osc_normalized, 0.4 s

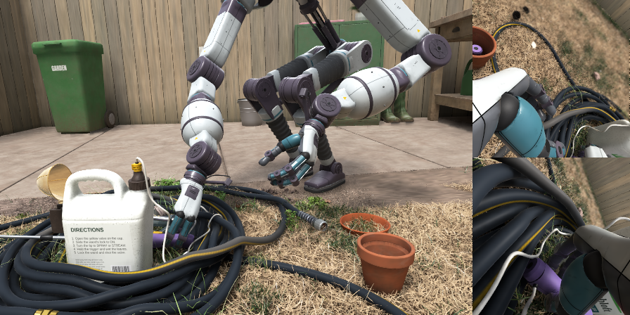R 788 201 50, 39 -27 -88, 60 80 2, 27, tips 14 35 152, 34 80 154, 5 84 155. L 567 368 246, 75 -47 -46, -29 -86 42, 48, tips 21 -23 153, 30 -92 155, 5 -92 154. Camera 1160 1026 494, -57 -79 -23, -80 60 -4

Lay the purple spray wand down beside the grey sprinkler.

[0.001, -0.002, -0.003, -0.003, -0.004, -0.005, 0.60, -0.060, -0.291, 0.124, 0.030, 0.187, 0.081, -0.006, 0.115, 0.044, 0.000, -0.001, 0.000, 0.000, 0.000, 0.000, 0.19, 0.000, 0.000, 0.000, 0.000, 0.000, 0.000, 0.000, 0.000, 0.000]
